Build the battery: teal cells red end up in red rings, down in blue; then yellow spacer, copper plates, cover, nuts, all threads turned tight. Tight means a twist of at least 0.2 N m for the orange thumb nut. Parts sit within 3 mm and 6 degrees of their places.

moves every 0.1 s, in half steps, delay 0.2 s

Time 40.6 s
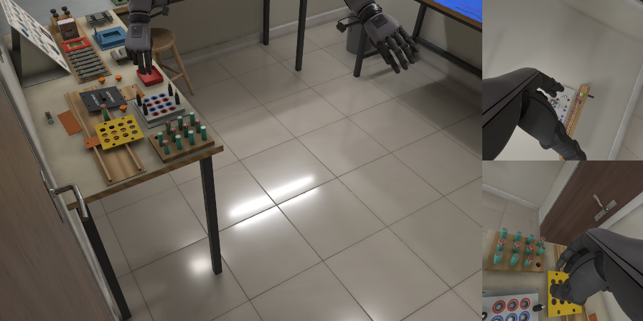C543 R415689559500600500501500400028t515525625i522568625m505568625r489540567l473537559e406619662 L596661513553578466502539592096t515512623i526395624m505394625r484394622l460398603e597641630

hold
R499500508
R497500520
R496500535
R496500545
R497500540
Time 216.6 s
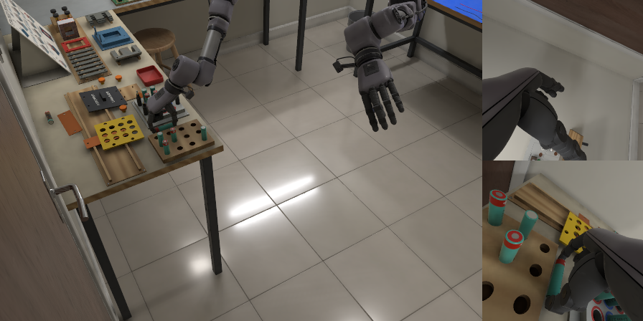C543 R422738546500600500408500461041t514507625i524581626m505544565r488541557l473538553e478649619 L576664456539578451531539587096t515512623i526395624m505394625r484394622l460398603e614645566

R518460521500446500500m500501499r500501500l500501499
R521476519500434500500
R523488518500426500500
R522496516500426500500
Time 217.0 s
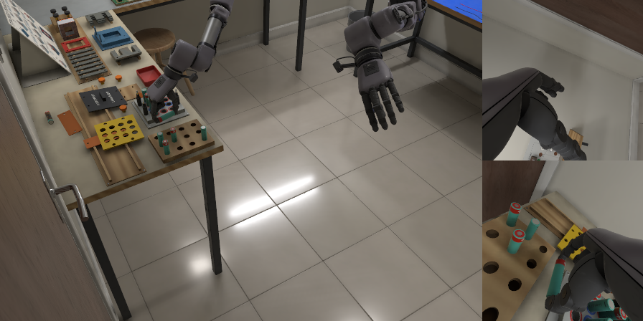C543 R424729549500600500422500438041t514507625i524581626m505544563r488542556l473539552e478646629 L576664456539578451531539587096t515512623i526395624m505394625r484394622l460398603e614645566

R524500515499426498500
R525500514499426498500
R524500512500426500500
R525500514500424500500
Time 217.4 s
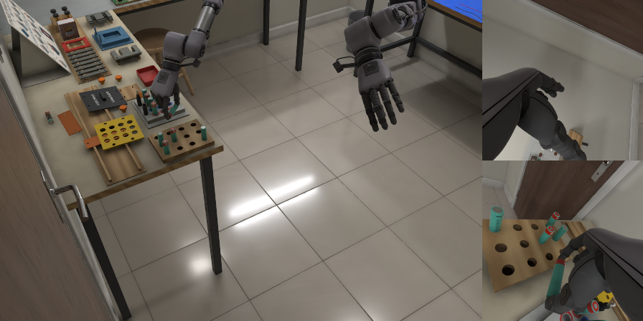C543 R430728553500600500466499406042t514507625i524581626m505545563r488543556l472540551e472643639 L576664456539578451531539587096t515512623i526395624m505394625r484394622l460398603e614645566

R524500515500424497500
R524500515500426497500
R522500513500424497500
R525500514502424499500
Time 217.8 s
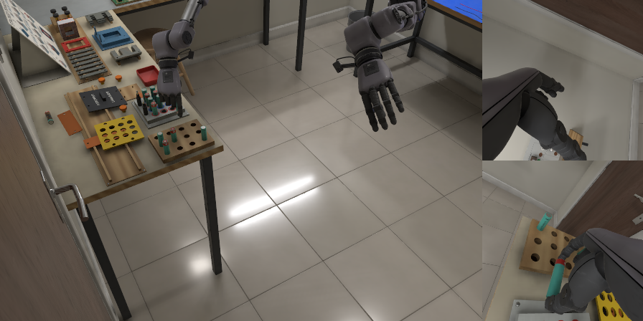C543 R436728556499600499528499404042t514507625i524581626m505545563r488543556l472540551e458639641 L576664456539578451531539587096t515512623i526395624m505394625r484394622l460398603e614645566

R524500515502426499500
R524502515502426499500
R522502513502424499500
R522500513503426498500
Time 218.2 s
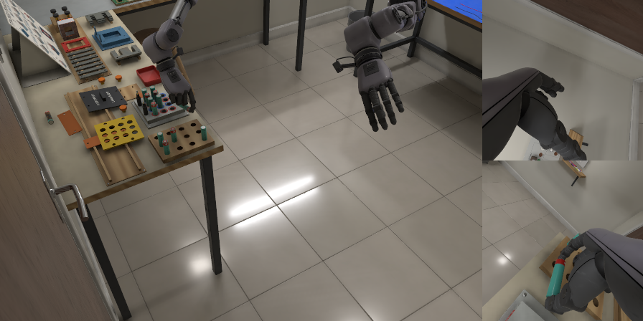C543 R441728559500600499570499428042t514507625i524581626m505545563r488543556l472540551e454640637 L576664456539578451531539587096t515512623i526395624m505394625r484394622l460398603e614645566

R524502515504426499500
R524504515503428500500
R522514513503428500500
R517526510503430500500
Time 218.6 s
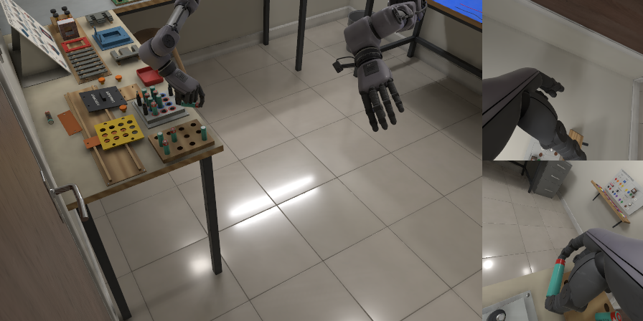C543 R446728562501600499597499477042t514507625i524581626m505545563r488543556l472540551e456644627 L575664456539578451531539587096t515512623i526395624m505394625r484394622l460398603e614645567

R511538504503444500500
R505544504503460500500
R502540503503472500500
R501528502501482502500
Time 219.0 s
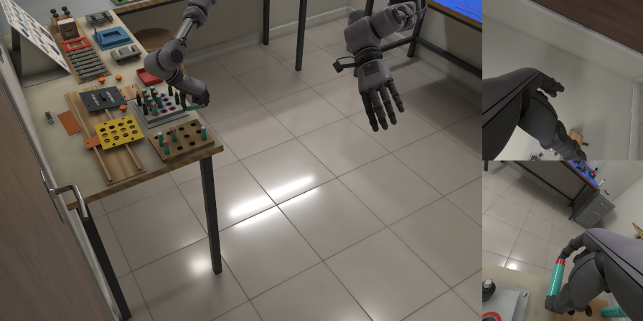C543 R450733564501600499597499526042t514507625i524581626m505545563r488543556l472540551e463648614 L576664456539578451531539587096t515512623i526395624m505394625r484394622l460398603e614645567

R500514500501492502500
hold
hold
hold
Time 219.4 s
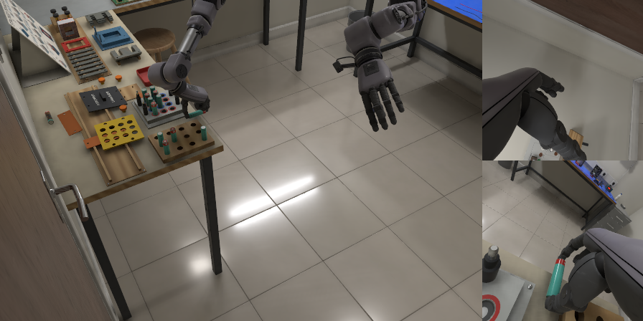C543 R450739564501600500592499540042t514507625i524581626m505545563r488543556l472540551e466649607 L576664456539578451531539587096t515512623i526395624m505394625r484394622l460398603e614645566

R500504503
R500510503
R498512501
R500510500
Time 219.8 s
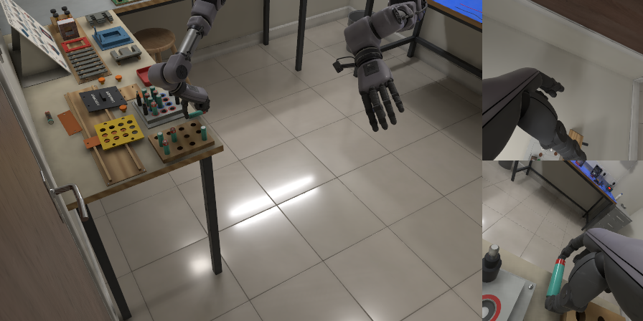C543 R450740565501600500592499540042t514507625i524581626m505545563r488543556l472540551e466649607 L576664456539578451531539587096t515512623i526395624m505394625r484394622l460398603e614645566

hold
R500502500
hold
hold
Rt502509500i499492499
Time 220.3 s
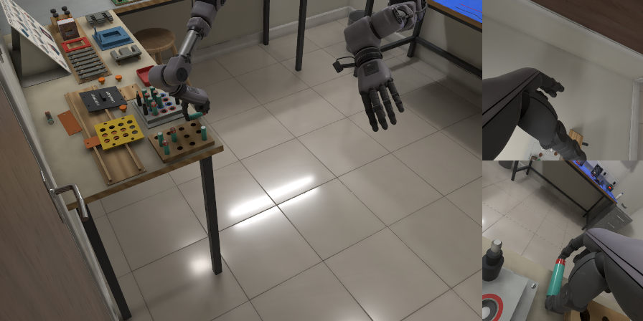C543 R450742565501600500592499540043t515506625i524582626m505545563r488543556l472540551e466649605 L576664456539578451531539587096t515512623i526395624m505394625r484394622l460398603e614645566

Rt501503500i500497500
Rt500499500i500501500
hold
Rt500499500i500501500
Rt500499500i500501500
Rt500497500i500503500
hold
R500498500i500503500m500499502r500499502l500499502
R500492500i500504500m500499506r500499505l500499504
R500482500t500501500r500499505l501498505
R500472500i500502500m500500506r500499506l500499505
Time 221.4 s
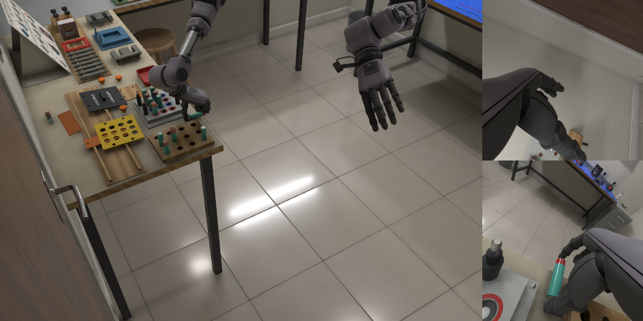C543 R450742565501600500592499539048t514502625i524586626m505544563r488543556l472539551e466649605 L576664456539578451531539587096t515512623i526395624m505394625r484394622l460398603e614645566

R501466502t501502500m500500506r500499505l500499504
R501470502m500500505r500499504l500500503
R500478500
R499488498
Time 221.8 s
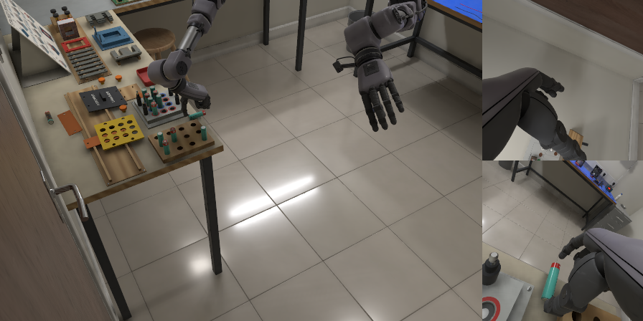C543 R450735565501600500592499540048t515504625i524589626m505543572r489541564l473537558e466649610 L576664456539578451531539587096t515512623i526395624m505394625r484394622l460398603e614645566

Rm500500501
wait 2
Rt500499500i500501500m500500501
Rt500496500i500505500m500501511
Rt500490500i501511500m500514534
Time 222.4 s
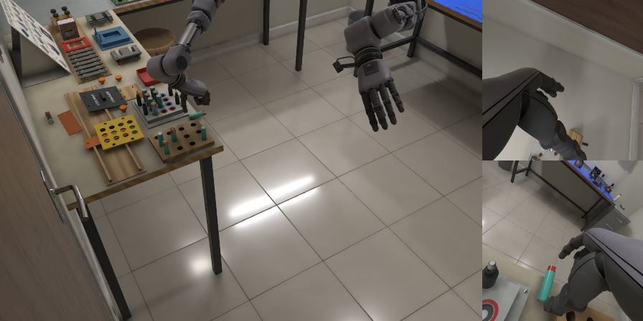C543 R450733565501600500592499539047t515504625i524589626m505543574r489540566l473538559e466649611 L576664456539578451531539587096t515512623i526395624m505394625r484394622l460398603e614645566

Rt500486499i501511500m500537547
Rt500488498i501511498m500557537
Rm500544516
Rm500527502
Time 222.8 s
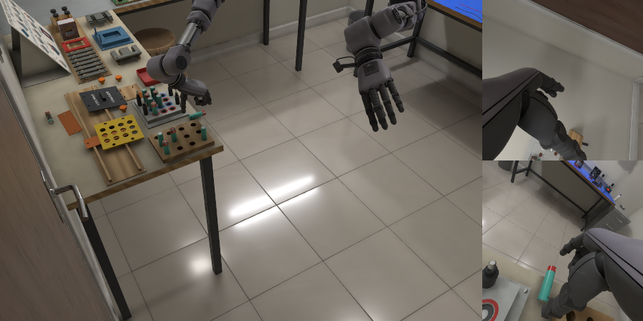C543 R450733565501600500592499539069t515494625i525600626m505556609r489540566l473538559e466649611 L576664456539578451531539587096t515512623i526395624m505394625r484394622l460398603e614645566

Rm500512500
Rm500507500
hold
hold
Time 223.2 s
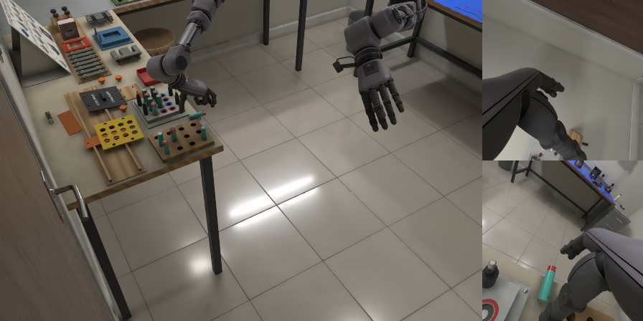C543 R450733565501600500592499539096t515488623i526602626m505603625r489540566l473538559e466649611 L576664456539578451531539587096t515512623i526395624m505394625r484394622l460398603e614645566

hold
R502500509496498508500t500509502i500499500m500497500
R503502520491496519500t500512502i500496500m500493500
R507506540485494536500t500514501i499494499m500490500
R507506552477494552500t500512500i500495498m500489500
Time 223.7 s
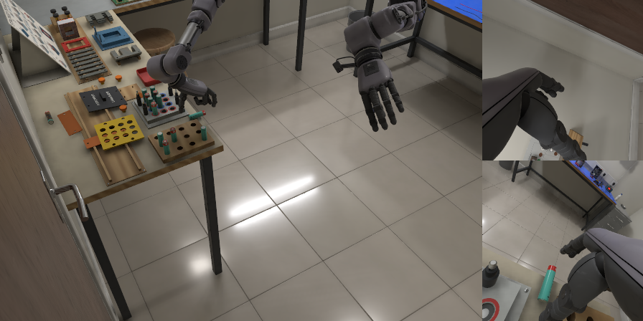C543 R450733565499600499592502540096t515489623i525600626m505606625r489540566l473538559e467649613 L575664456539578451531539587096t515512623i526395624m505394625r484394622l460398603e614645566

R506506562470492560500t500510500m500489500
R503508565466490565500t500510500i500496499m500489500
R503510565464492569500t500510500i499493500m500489500
R508510554466492565500t500511500i499490500m500489500
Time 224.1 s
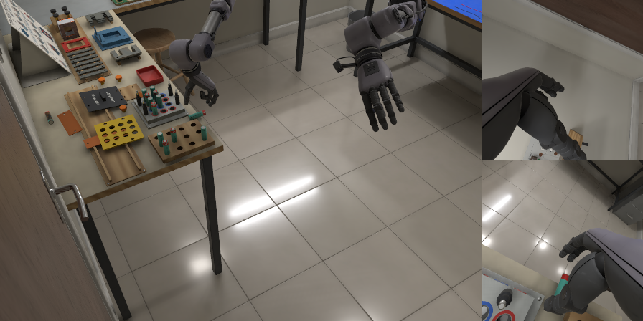C543 R449734576460589479580545540070t515507625i525592625m505591625r489540566l473538559e490643637 L575664456539578451531539587096t515512623i526395624m505394625r484394622l460398603e614645566

R513512528472494553500t500510500i499489500m500489500
R520514500477496539500t500509500i499489500m500489500
R520516487479498535500t500507500i499489500m500489500
R525518487483498530500t500502500i499490500m500495500
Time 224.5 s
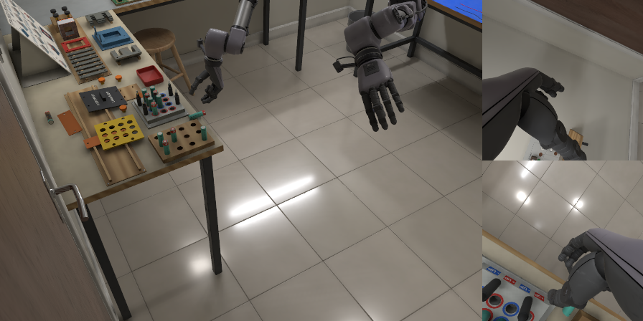C543 R450735585429558461551581529044t515520625i523580625m505577625r489540566l473538559e505636644 L576664457539578451531539587096t515512623i526395624m505394625r484394622l460398603e614645566

R526518481485498526500t500503500i500495500m500496500
R525520477483498525500t500500499i500501500m500499500
R525522477482498526500t500505499i500499500m500496499
R527524475481498531500t500501500i500498500m500499500
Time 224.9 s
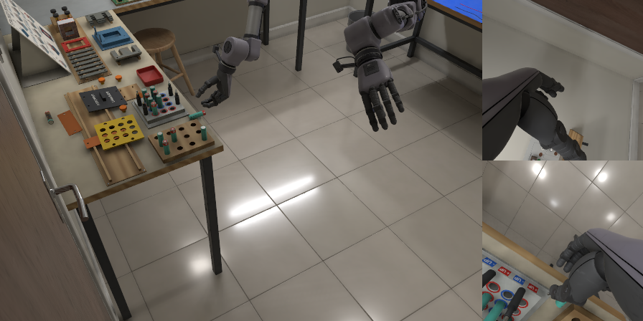C543 R454738581419538455532592520031t515524625i523570625m505570625r489540566l473538559e505637642 L576664456539578451531539587096t515512623i526395624m505394625r484394622l460398603e614645566

R529526471478498534500t500503500i500498500m500498500
R526522471480498527500t500506499i500496499m500497499r500500498l500500498
R519514479485498521500t500499500i500499500m500501500r500500501l500500501
R509508488l500500501
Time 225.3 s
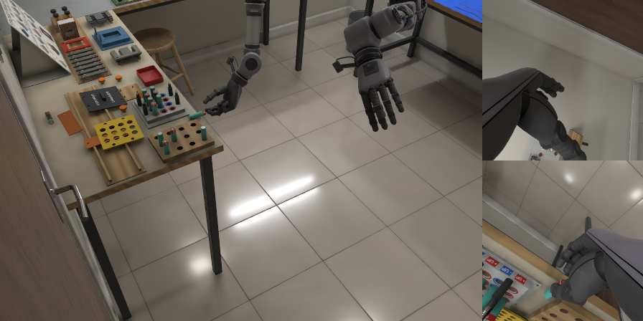C543 R459742576414512451510599507027t515527624i522569625m505567625r489540566l473538559e500642633 L576664456539578451531539587096t515512623i526395624m505394625r484394622l460398603e614645567

R502502496
R500500500500500500500
hold
R500500500
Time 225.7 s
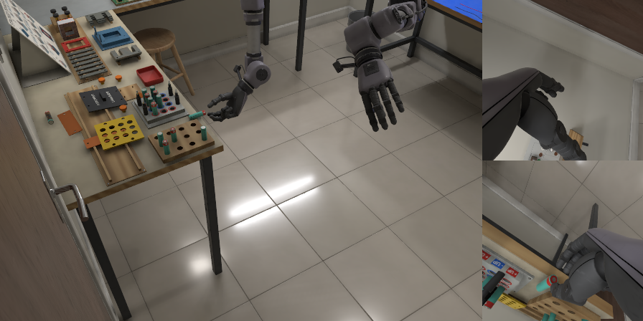C543 R462743573414500450500600500027t515527624i522568625m505568625r489540566l473538560e497646624 L576664456539578451531539587096t515512623i526395624m505394625r484394622l460398603e614645566

R498500501
R492500499
R484500492
R479500488
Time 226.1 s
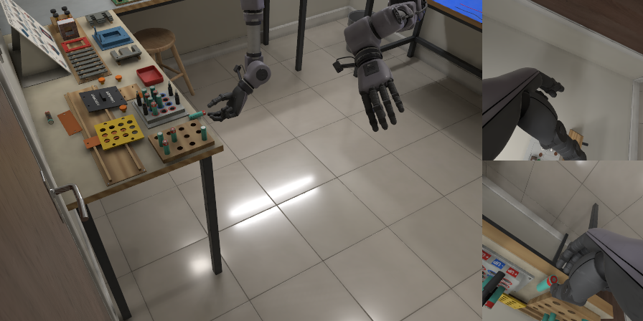C543 R462743573414500450500600500027t515526624i522568625m505568625r489540566l473538560e497646624 L576664456539578451531539587096t515512623i526395624m505394625r484394622l460398603e614645566

R478500487
R479500488
R482500489
R490500493
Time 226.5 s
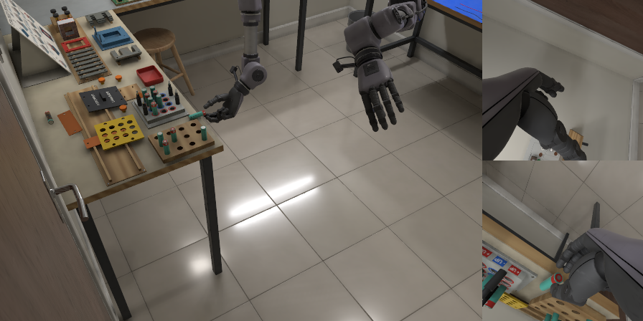C543 R458743571414500450500600500027t515526624i522568625m505568625r489540566l473538560e495646624 L576664456539578451531539587096t515512623i526395624m505394625r484394622l460398603e614645566

R496500498
hold
hold
Rt500501500i500499500m500499500
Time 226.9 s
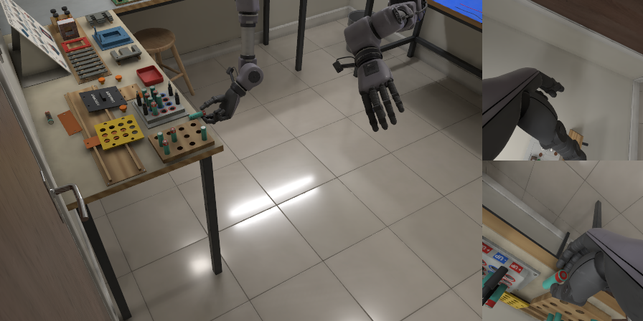C543 R455743569414500450500600500027t515526624i522568625m505568625r489540566l473538560e494647623 L576664456539578451531539587096t515512623i526395624m505394625r484394622l460398603e614645566

Rt500504500i500496500m500495500
Ri500495500
Rt500504500i500495500m500495500
Rt500503500i500495500m500495500
Rt500503500i500495500m500495500
Rt500503500i500495500m500495500
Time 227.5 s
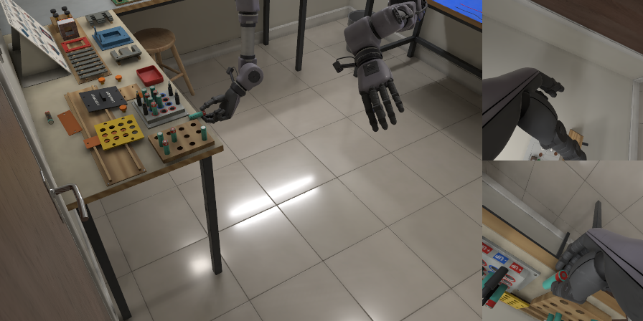C543 R455743569414500450500600500017t515530624i522563625m505562625r489540566l473538560e494647623 L576664456539578451531539587096t515512623i526395624m505394625r484394622l460398603e614645566

Rt500499500i500495500m500500499
Rt500502499i500499499m500498499r500500499
Rt500508498i500498499m500497499r500500498l500500498
Rt501510498m500496499r500500497
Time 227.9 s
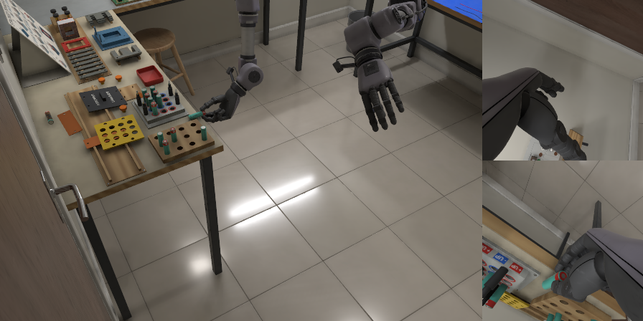C543 R455743569414500450500600500014t515531625i521559626m505559626r489540566l473538560e494647623 L576664456539578451531539587096t515512623i526395624m505394625r484394622l460398603e614645566

R500496500i500497499r500500497l500500497
R500490500i500496499m500495498r500500497
R500488500t500507498i500495499r500500497l500500498
R500488500r500500497l500500498
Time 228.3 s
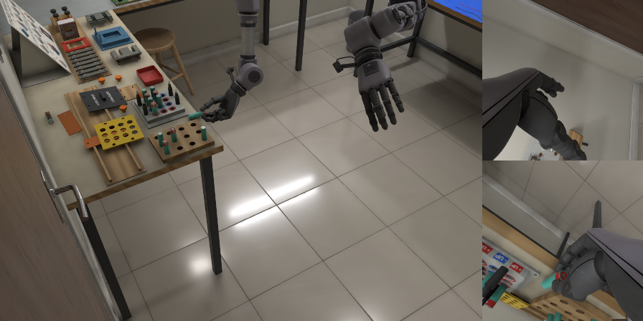C543 R455743569414500450500600500012t515533624i521559625m505560626r489541564l473538558e494646624 L576664456539578451531539587096t515512623i526395624m505394625r484394622l460398603e614645566

Rt500508498r500500497l500500498
Ri500496498r500501497l500500498
Rr500501497l500501498
Rt501509497m500494497l500501498
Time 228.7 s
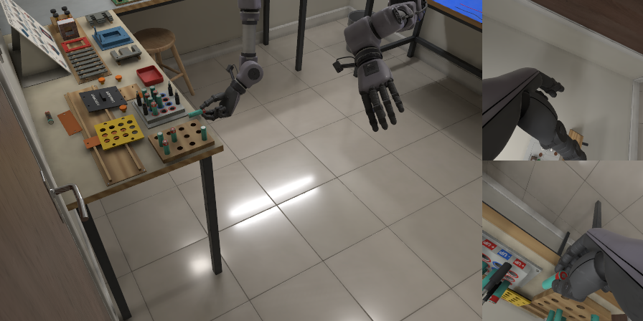C543 R455741569414500450500600500012t515533624i521558626m505559626r489541560l473538555e496645626 L576664456539578451531539587096t515512623i526395624m505394625r484394622l460398603e614645566

R500498500r500501498l500501498
R501492504502500499500l500501498
R503484510504500495500i500495499r500501499
R497478527509500486500t500510497l500501499
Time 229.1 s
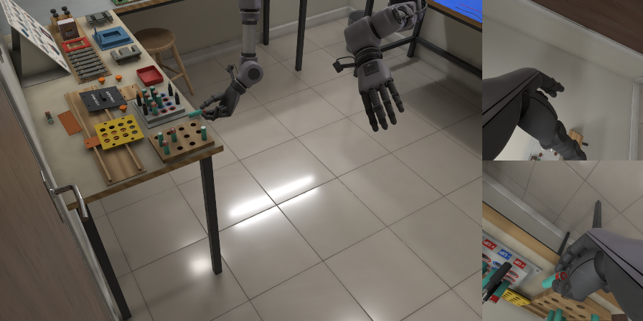C543 R455741569414500450500600500011t515533624i521558625m505559625r488542557l473539553e496645626 L576664456539578451531539587096t515512623i526395624m505394625r484394622l460398603e614645566

R490472540515500474500
R486472545519500469500
R485472544517500470500
R486474538517500472500t501511497
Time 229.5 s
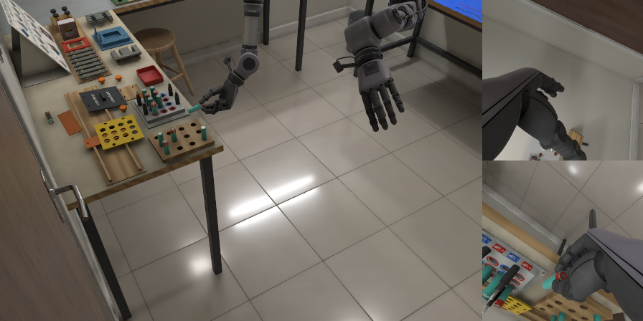C543 R454736576415517451515598509011t515533624i521558625m505559625r488543556l472540551e502638641 L576664456539578451531539587096t515512623i526395624m505394625r484394622l460398603e614645566

R484476539517502472500
R485478536515502474500
R483474535517504472500
R481464529518508464500
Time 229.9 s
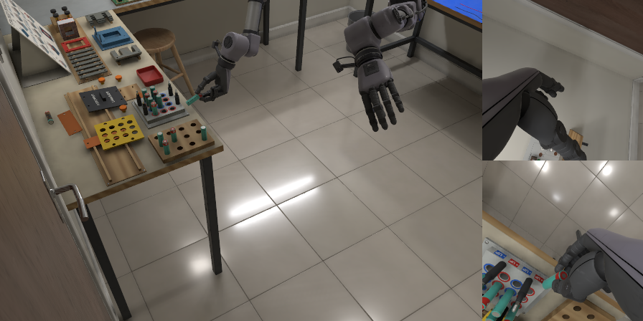C543 R451731585421541454536591520011t515533624i521558625m505559625r488543556l472540551e507632649 L576664456539578451531539587096t515512623i526395624m505394625r484394622l460398603e614645566

R477454522519514456500
R472446513519520451500
R468438504518524447500
R464434499515524446500
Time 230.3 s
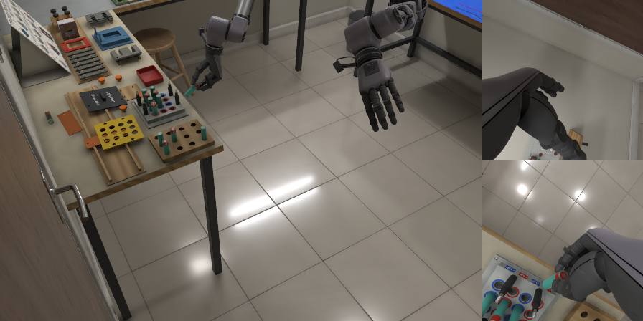C543 R448725590432563463557577527011t515533624i521558625m505559625r488543556l472540551e503631653 L576664456539578451531539587096t515512623i526395624m505394625r484394622l460398603e614645566

R461436501512524446500
R458442494509526448500
R450448483510530450500
R447466465510530460500
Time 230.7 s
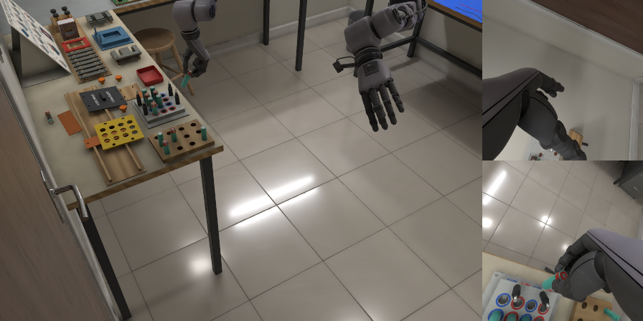C543 R441711591461590481589542519011t515533624i521558625m505559625r488543556l472540551e458625662 L576664456539578451531539587096t515512623i526395624m505394625r484394622l460398603e614645566

R447484452510530473500
R450494443509528478500
R447496442507526480500
R448500444506526481500
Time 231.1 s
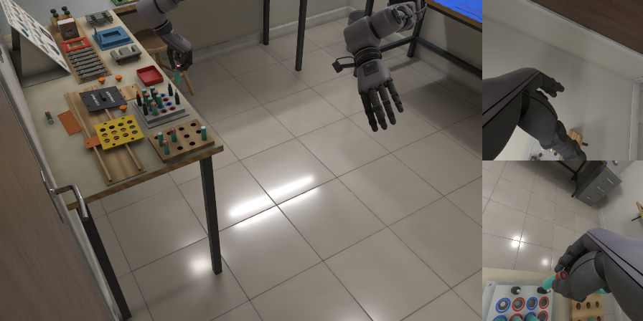C543 R433705585482598492598519502011t515533624i521558625m505559625r488543556l472540551e433617655 L575664456539578451531539587096t515512623i526395624m505394625r484394622l460398603e614645566

R454504445505524484500
R464518455503520488500
R471536467503516490500
R485546484501508494500
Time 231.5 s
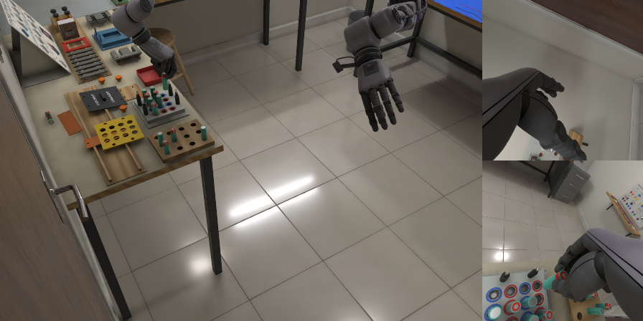C543 R422705571496600499598503482011t515533624i521558625m505559625r488543556l472540551e427624638 L576664456539578451531539587096t515512623i526395624m505394625r484394622l460398603e614645567

R495546494
R499540498
R500532500
R500518500
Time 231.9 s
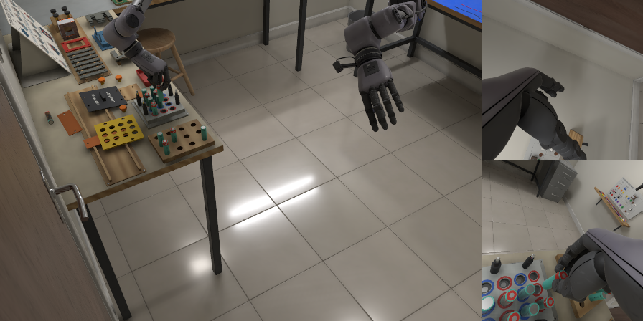C543 R419715568501600500597499477011t515533624i521558625m505559625r488543556l472540551e432632630 L576664456539578451531539587096t515512623i526395624m505394625r484394622l460398603e614645566

hold
hold
hold
R503510500
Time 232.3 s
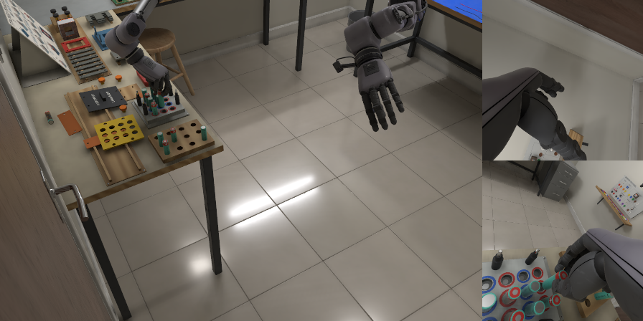C543 R419718568500600500597500477011t515533624i521558625m505559625r488543556l472540551e433633629 L576664456539578451531539587096t515512623i526395624m505394625r484394622l460398603e614645566

R503522500
R503528500
R500526500
R502522499
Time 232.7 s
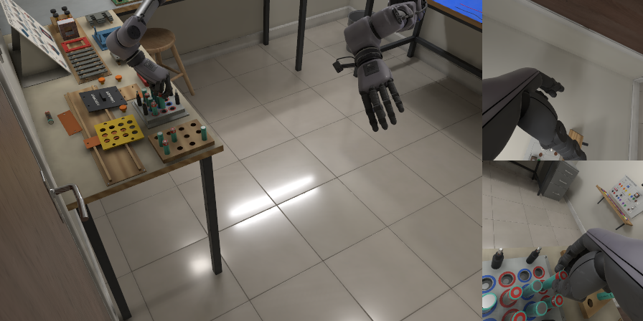C543 R419722568500600500597500477011t515533624i521558625m505559625r488543556l472540551e435634628 L576664456539578451531539587096t515512623i526395624m505394625r484394622l460398603e614645566

R502516499
R500510500
hold
R500500500
